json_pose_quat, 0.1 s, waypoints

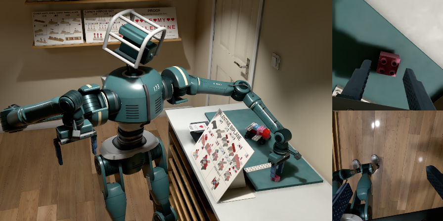R 330 -380 417, 0 0 -100, -2 -100 0, 110. L 452 545 58, 1 0 -100, 12 -99 0, 48. Base. Camera 1366 -686 1136, -75 48 -46, 53 85 1
{"right": {"position": [0.330, -0.380, 0.417], "rotation": [0.001, -1.000, 0.009, -0.001], "gripper": 0.110}, "left": {"position": [0.452, 0.545, 0.058], "rotation": [0.001, -0.998, -0.059, -0.003], "gripper": 0.048}, "base": [0.000, 0.000, 0.000]}

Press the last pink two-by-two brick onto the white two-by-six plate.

{"right": {"position": [0.331, -0.380, 0.416]}, "left": {"position": [0.453, 0.546, 0.045], "rotation": [-0.001, -0.998, -0.063, -0.001]}}
